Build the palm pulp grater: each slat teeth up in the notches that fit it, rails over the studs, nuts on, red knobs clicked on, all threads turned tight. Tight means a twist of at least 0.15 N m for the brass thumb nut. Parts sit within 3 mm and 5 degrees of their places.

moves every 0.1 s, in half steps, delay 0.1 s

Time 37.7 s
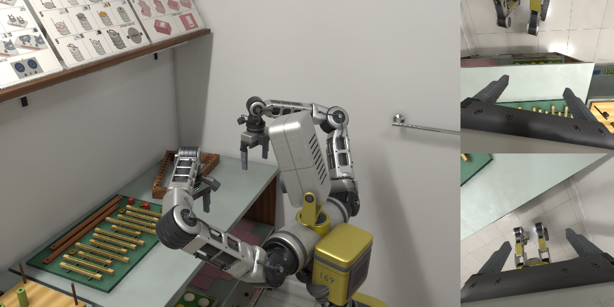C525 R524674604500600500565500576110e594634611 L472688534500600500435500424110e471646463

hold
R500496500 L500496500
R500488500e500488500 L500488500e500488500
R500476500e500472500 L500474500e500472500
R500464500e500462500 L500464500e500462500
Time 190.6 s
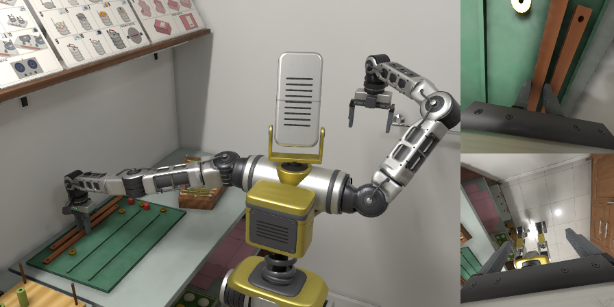C525 R618634587500600500590500456110e642594520 L363736586500600500408500540026e426667554

L500500500
L500500500500500500474
hold
hold
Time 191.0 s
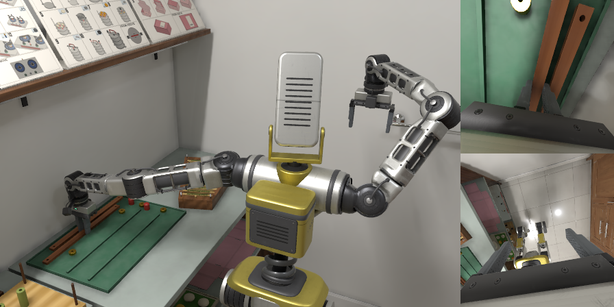C525 R618634587500600500590500456110e642594520 L363736586500600500408500540021e426667555

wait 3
L500488500
L500474500
L502458501
L508446507
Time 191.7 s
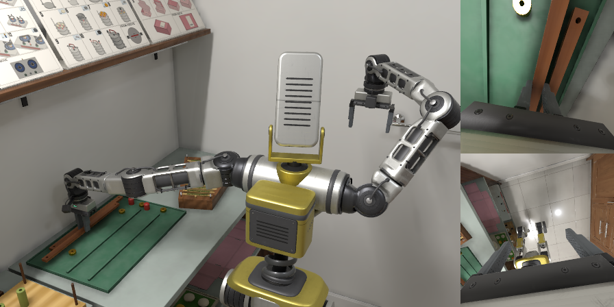C525 R618634587500600500590500456110e642594520 L363732586500600500408500540021e426666554

L522434522500496500500
L537430543500494500500
L553446560500492500500
L563468570501490498500
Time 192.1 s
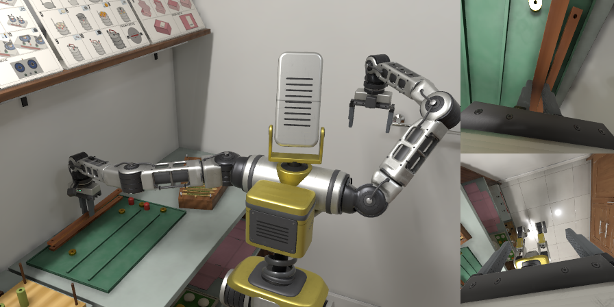C525 R618634587500600500590500456110e642594520 L369718593499600500407499537021e425659548

L567486575501490498500
L568496578501490498500
L569500579500490500500
L569500579500490500500
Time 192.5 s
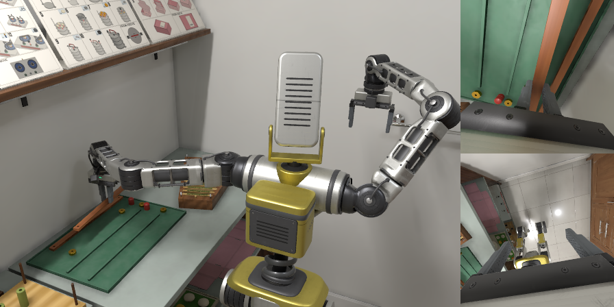C525 R618634587500600500590500456110e642594520 L385715612499600500404499529021e425656551

L569500579501488498500
L569500579501488498500
L568500578500488500500
L568500578500488500500
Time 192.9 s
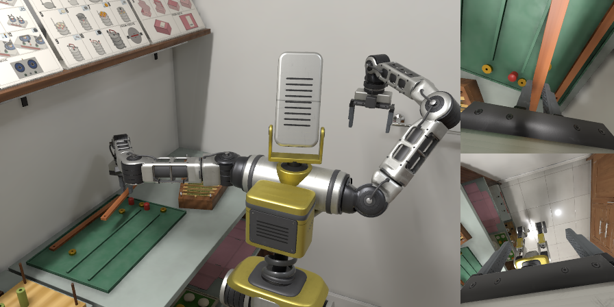C525 R618634587500600500590500456110e642594520 L399716627500600500402500521021e425656558

L569498579500488500500
L569498579501488498500
L568500578501488498500
L568500578500488500500
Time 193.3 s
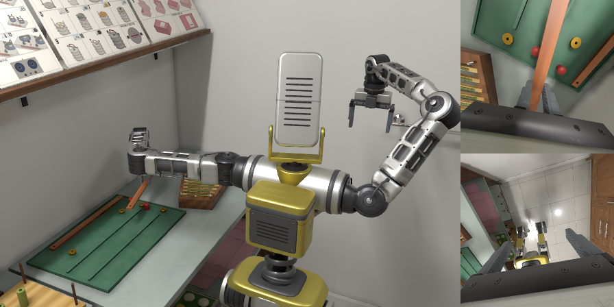C525 R618634587500600500590500456110e642594520 L416716646500600500401500510021e428655575

L568500578500490500500
L569500579500490500500
L569498579502490501500
L568500578502490501500
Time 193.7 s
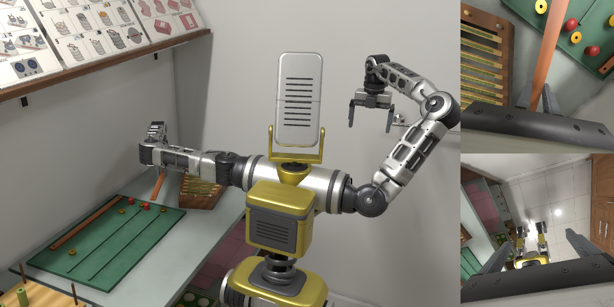C525 R618634587500600500590500456110e642594520 L431716664500600500400500502021e435654592

L565502574500492500500
L563504570500494500500
Re501500498 L553508560502496501500e553498560
L540514545
